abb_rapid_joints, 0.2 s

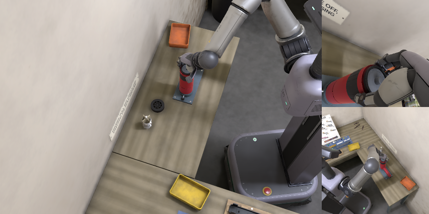R joints 152 23 26 117 -80 -67 122, 470 -180 168, 0 0 -100, 52 -85 0, 50, tips 14 8 105, 18 70 105, 3 71 105, -11 66 102. Torso joints 713. Camera 627 664 1480, -3 -47 -88, -99 11 -3
MoveAbsJ [152.0,23.1,26.2,117.0,-80.5,-66.8,122.0], vmax, fine, tool0;
g_MoveTo 50.3;
Set_thumb [13.7,7.6,104.7];
Set_index [18.1,69.7,105.4];
Set_middle [3.1,71.3,105.4];
Set_ring [-10.8,66.2,102.3];
Set_torso [712.7];

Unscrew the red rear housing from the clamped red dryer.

MoveAbsJ [158.2,35.9,22.6,126.0,-96.0,-52.6,97.7], vmax, fine, tool0;
g_MoveTo 35.4;
Set_thumb [13.5,29.4,101.7];
Set_index [17.4,56.9,104.2];
Set_middle [3.7,63.5,104.3];
Set_ring [-9.8,63.7,101.5];
